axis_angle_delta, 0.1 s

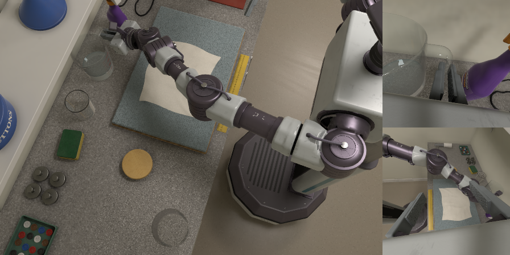R 430 -82 1306, 16 79 -60, 95 4 31, 104. L 849 -62 1001, 90 -14 -41, -15 -99 0, 10. Camera 339 498 2045, 10 -30 -95, -95 -31 0

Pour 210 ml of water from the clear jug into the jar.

right position: 0.0 0.0 0.0; rotation: -0.49 -0.87 0.01 0.1
left position: 0.1 0.0 1.5; rotation: -0.52 -0.70 -0.49 0.3; gripper: 0.0
